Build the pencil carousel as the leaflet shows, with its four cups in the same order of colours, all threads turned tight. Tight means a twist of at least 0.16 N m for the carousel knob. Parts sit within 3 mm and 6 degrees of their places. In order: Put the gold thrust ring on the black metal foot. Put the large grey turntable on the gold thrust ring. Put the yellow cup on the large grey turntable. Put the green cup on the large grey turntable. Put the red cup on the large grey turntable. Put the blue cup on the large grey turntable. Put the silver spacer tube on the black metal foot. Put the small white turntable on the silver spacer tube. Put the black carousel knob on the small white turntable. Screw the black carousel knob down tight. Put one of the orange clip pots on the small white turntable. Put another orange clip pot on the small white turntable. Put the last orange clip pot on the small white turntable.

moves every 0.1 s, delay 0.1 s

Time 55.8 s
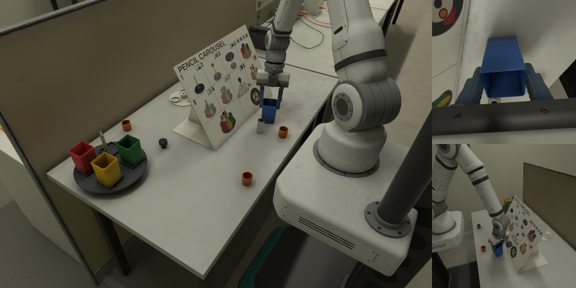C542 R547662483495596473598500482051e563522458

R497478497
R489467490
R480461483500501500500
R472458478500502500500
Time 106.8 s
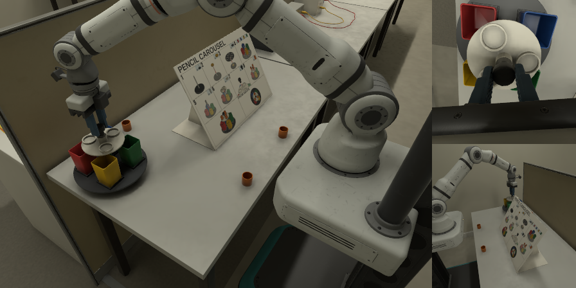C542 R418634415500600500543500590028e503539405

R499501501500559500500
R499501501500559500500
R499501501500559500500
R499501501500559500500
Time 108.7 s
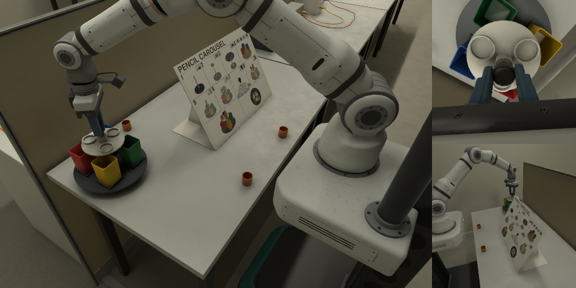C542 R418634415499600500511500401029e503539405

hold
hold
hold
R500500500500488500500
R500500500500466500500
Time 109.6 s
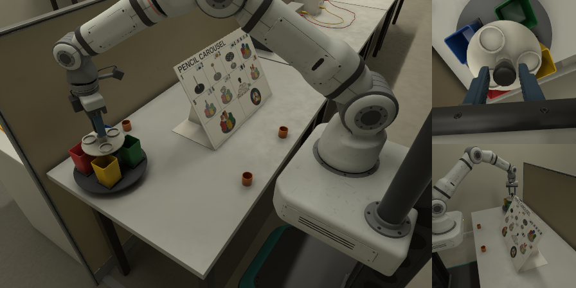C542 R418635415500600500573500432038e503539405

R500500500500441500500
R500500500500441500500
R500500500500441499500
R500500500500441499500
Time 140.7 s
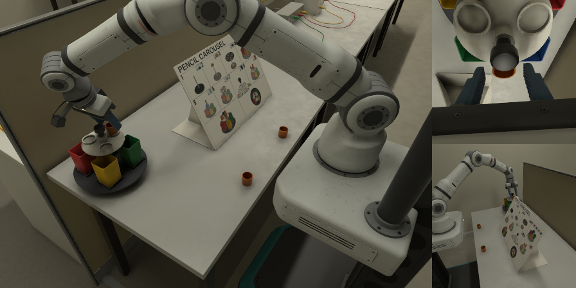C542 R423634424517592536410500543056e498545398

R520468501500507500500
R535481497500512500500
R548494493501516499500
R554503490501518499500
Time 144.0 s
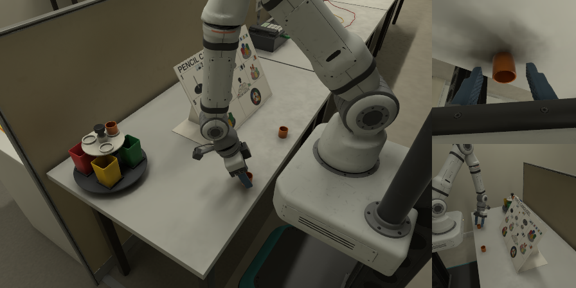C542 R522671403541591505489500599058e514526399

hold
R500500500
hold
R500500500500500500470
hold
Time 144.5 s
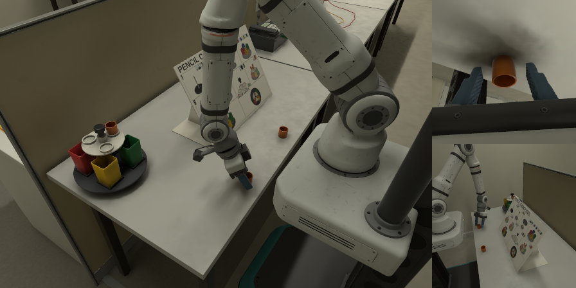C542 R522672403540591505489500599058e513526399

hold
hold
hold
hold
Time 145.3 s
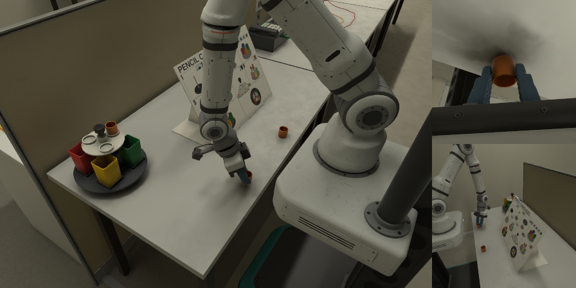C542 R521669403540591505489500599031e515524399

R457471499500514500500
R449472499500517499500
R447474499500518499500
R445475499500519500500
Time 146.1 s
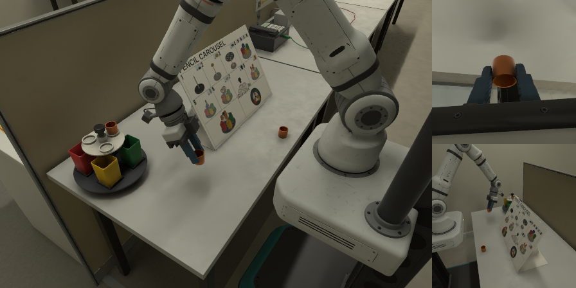C542 R481646403539591486535499594031e518523403

R442484500500519501500
R441485501500519500500
R441486500500517500500
R441486500500515501500
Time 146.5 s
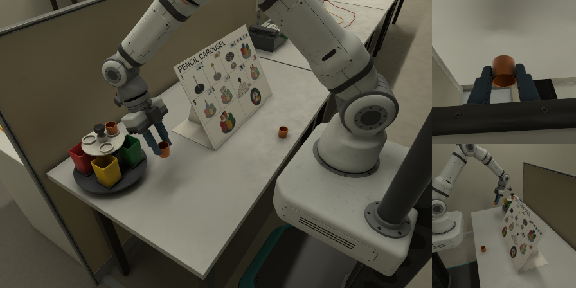C542 R460640403534591478556499583031e512528405

R442486499500513501500
R444487500500511501500
R452491500500510500500
R463495500500508500500
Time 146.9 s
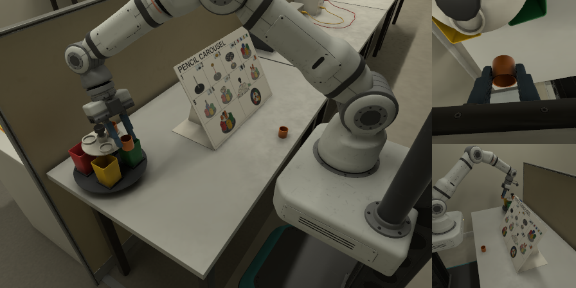C542 R434633403529591471572499570031e500543407

R477498499499505501500
hold
hold
hold
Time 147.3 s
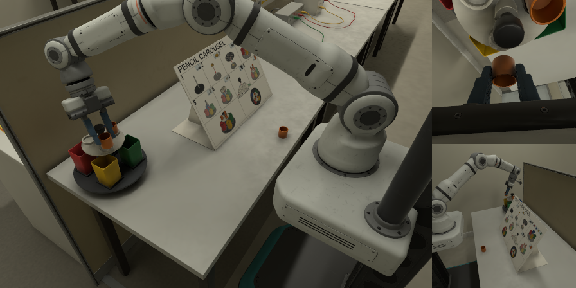C542 R426633402527591469576500565031e497548408

R496503505
R492505510
R491507512
R493507510
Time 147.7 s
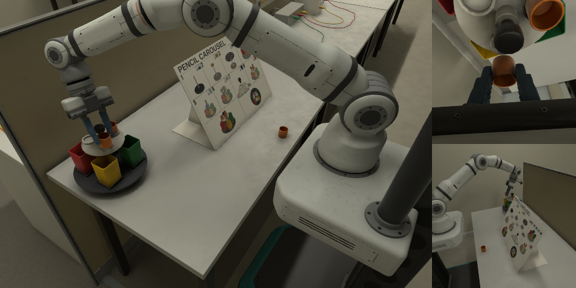C542 R425633404527591469576500565031e496550409

R497507505
R499507502
R500508500
R500508500
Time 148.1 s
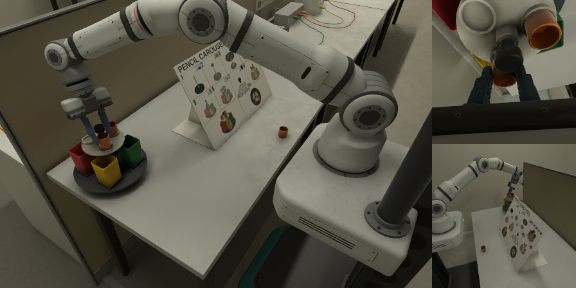C542 R423636407527591469576500565031e494554410

R500508500
R500506500
R500504500
hold
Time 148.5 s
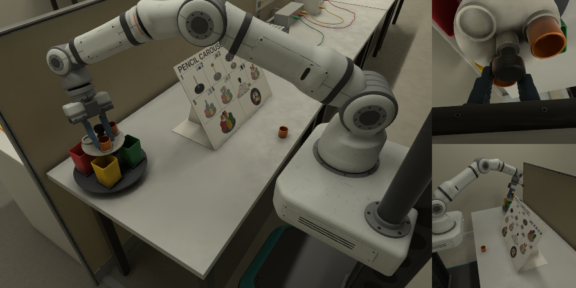C542 R423639407527591469576500565031e494555410

hold
hold
R500501500500500500513
hold
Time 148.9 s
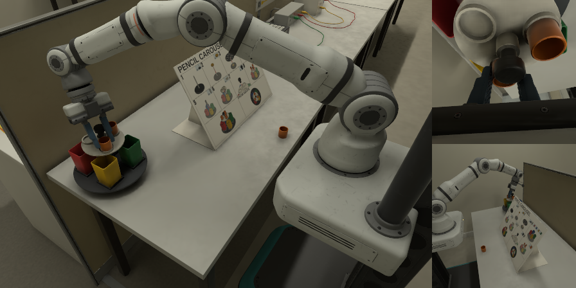C542 R423640407526591469576500565031e494555410

hold
R500500500
hold
hold
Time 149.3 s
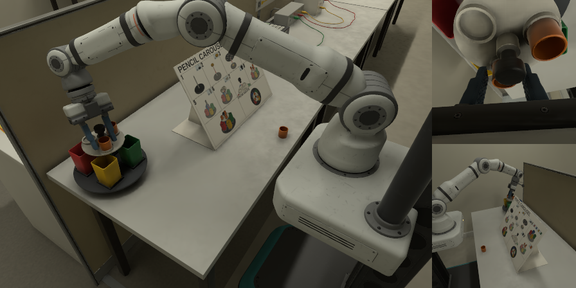C542 R423640407526591469576500565044e494556410

hold
R500488500500500500514
R501476499
R503466498500502500500
R510466499500504500500
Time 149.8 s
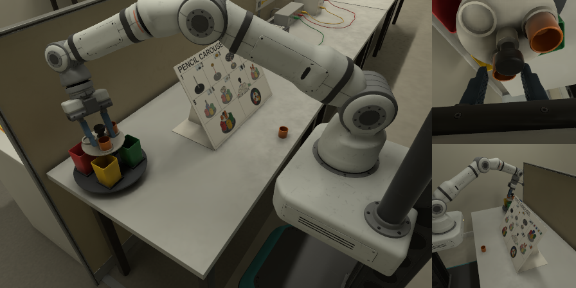C542 R423635407526591469576500565044e495553410

R525472505500505500500
R541480511500504500500
R552490516500504499500
R555497519500503499500
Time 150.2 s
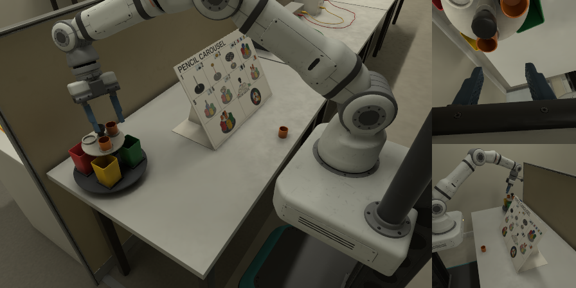C542 R432624409524591467580500561058e504539410

R557502520500503500500
R557504521500502500500
R557507521500502500500
R555510521500502499500
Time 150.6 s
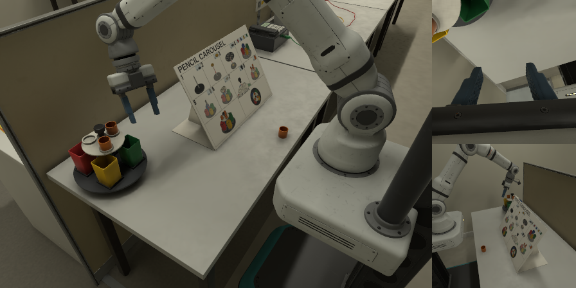C542 R454624416523591466582501557058e518524414

R554512522501502499500
R554513522501502499500
R554515522500502500500
R553517522500502500500
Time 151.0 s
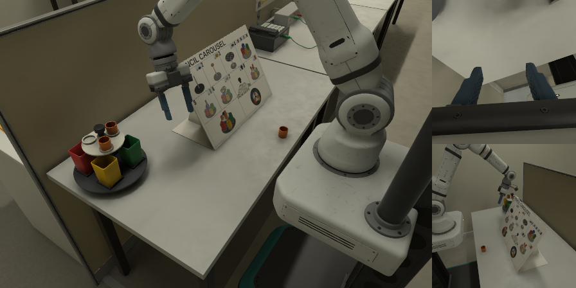C542 R479629426522591466584500554058e532515418

R553518522500502499500
R552519522500502499500
R552519522500502500500
R552519522501503500500
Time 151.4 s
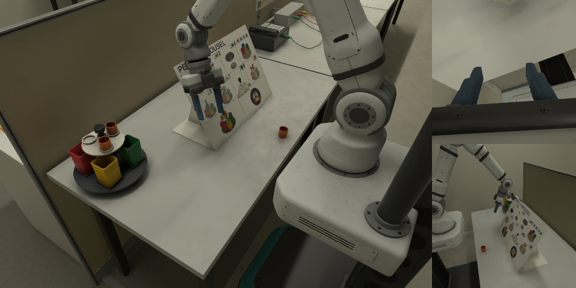C542 R498636434521591465586500551058e538513423

R552520522501503500500
R552520522500503499500
R552520522500503499500
R552519522501504499500
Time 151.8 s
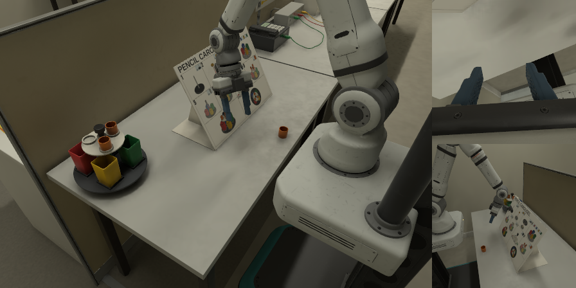C542 R519644443519591464588501548058e545512430

R553519521501504500500
R553518522501504500500
R551517521500504500500
R547515520500504499500
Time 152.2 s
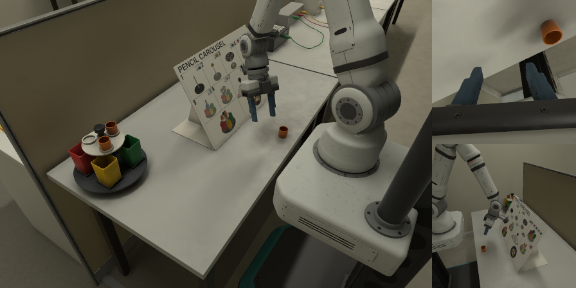C542 R541651452517591463591501542058e553514440

R538512515501504499500
R527508511
R514504506
R505502503
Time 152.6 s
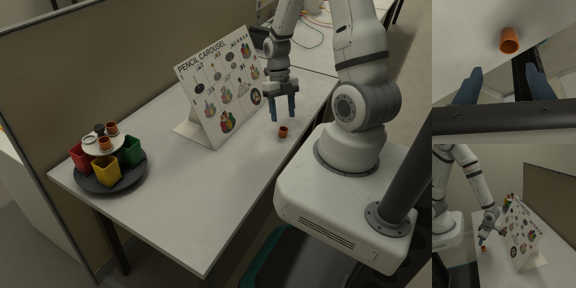C542 R557656458515591462593500538058e562516449

hold
hold
hold
R500510501
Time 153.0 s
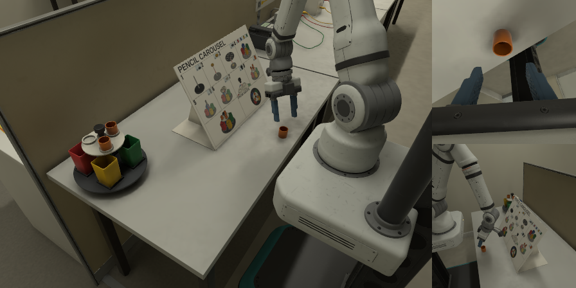C542 R558657459515592463593500538058e562516449

R500520501
R500528501499501500500
R499528500
R500525500
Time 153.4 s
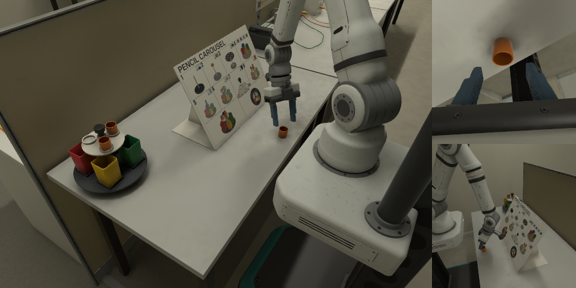C542 R558663459515591462593500537058e559521455

R500520500
R500512500
hold
R500500500
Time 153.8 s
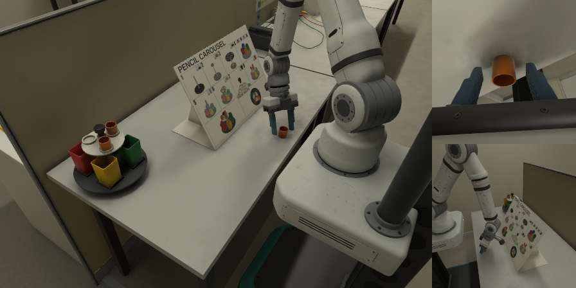C542 R558672459515591462593500537058e557528461

hold
hold
R500500500500500500470
hold
hold
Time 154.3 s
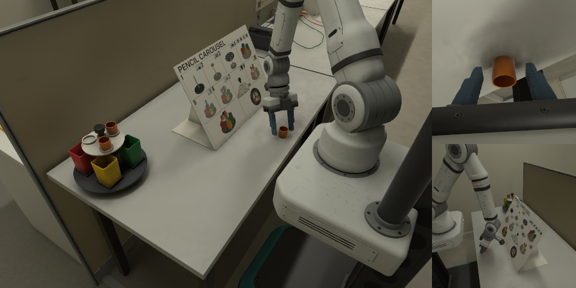C542 R558672459515591462593500537052e557528461

hold
hold
hold
R499495500
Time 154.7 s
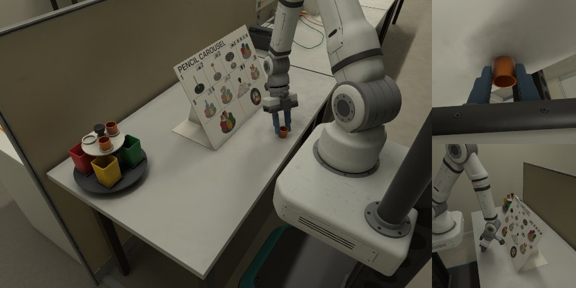C542 R558672459515591462593500537031e557528461

R498485499500500500495
R490475496500503500500
R477469492500509500500
R465468488500514500500
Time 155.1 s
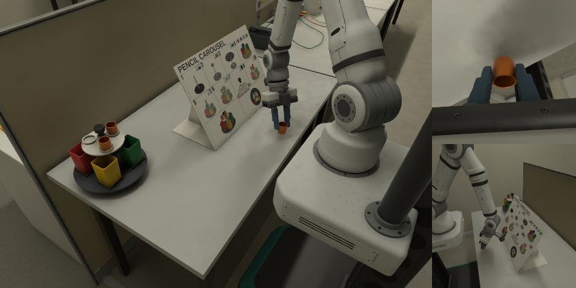C542 R555665458514591462594500534031e558523457

R457469485500516500500
R453471483499517500500
R451473483499518501500
R450473483499519501500
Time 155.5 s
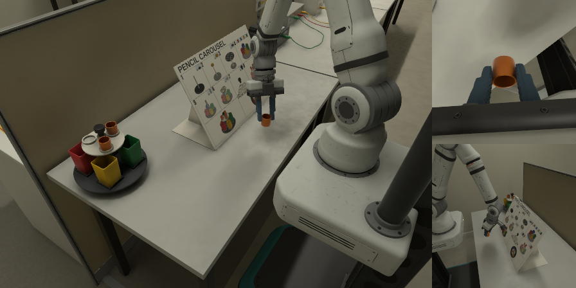C542 R538652452506591460599499513031e555515444

R450473483500519501500
R450474482500519500500
R450475482500519500500
R450475482499519501500
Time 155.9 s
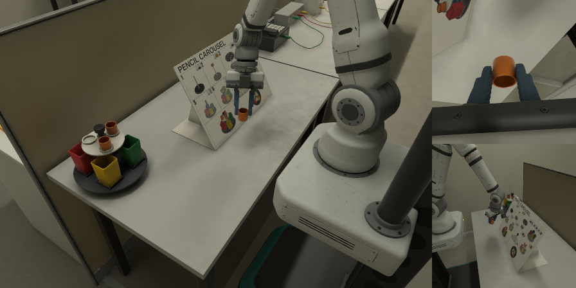C542 R515640444494592460599499484031e553509429

R449476482499519501500
R449477483500518501500
R448479484500518500500
R447480485500519501500
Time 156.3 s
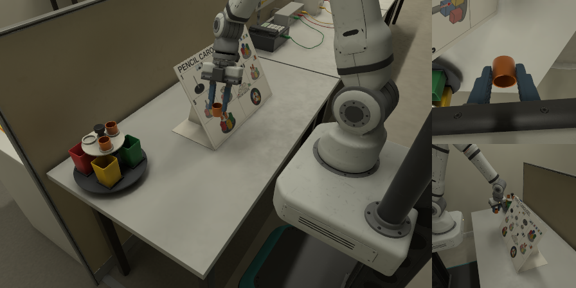C542 R497632438485592463593500462031e552507422

R446481485500519501500
R446482486500519501500
R445483487500519500500
R444485489500520500500
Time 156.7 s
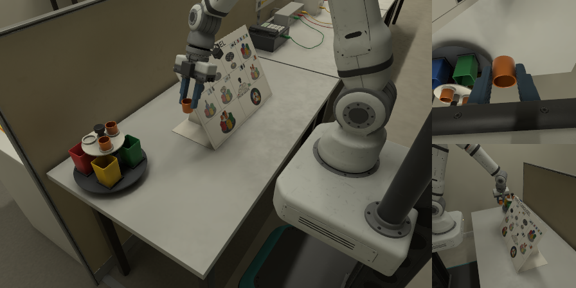C542 R476624432476591468580500440031e549506416

R443486490500520501500
R444487490500519501500
R444489490500519501500
R443492490500519501500
